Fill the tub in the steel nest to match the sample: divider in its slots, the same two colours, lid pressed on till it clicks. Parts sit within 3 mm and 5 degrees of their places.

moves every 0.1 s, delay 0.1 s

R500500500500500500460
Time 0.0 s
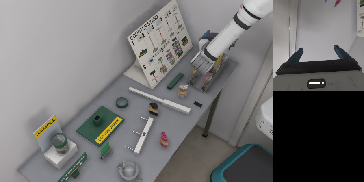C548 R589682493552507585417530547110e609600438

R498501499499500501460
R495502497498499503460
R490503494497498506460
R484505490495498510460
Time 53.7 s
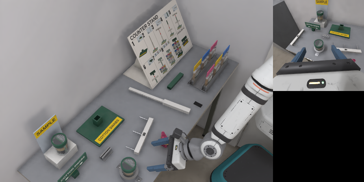C548 R510727374419557516519500598090e603618391

hold
hold
hold
hold
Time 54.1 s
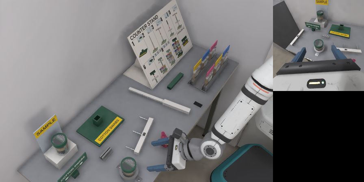C548 R510727374419557516519500598090e603618391

done
